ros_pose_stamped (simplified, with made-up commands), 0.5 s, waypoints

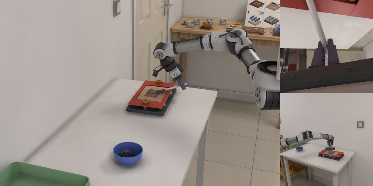R 653 -394 70, -46 -24 -85, 46 -89 1, 7. Base. Camera 276 1358 825, 30 -86 -41, -95 -33 0
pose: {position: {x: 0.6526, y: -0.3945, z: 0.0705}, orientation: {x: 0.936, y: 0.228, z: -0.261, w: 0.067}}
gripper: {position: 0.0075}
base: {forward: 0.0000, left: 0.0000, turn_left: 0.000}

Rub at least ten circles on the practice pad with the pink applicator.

pose: {position: {x: 0.6775, y: -0.3606, z: 0.0707}, orientation: {x: 0.931, y: 0.229, z: -0.277, w: 0.069}}
gripper: {position: 0.0000}
base: {forward: -0.0001, left: 0.0000, turn_left: 0.000}
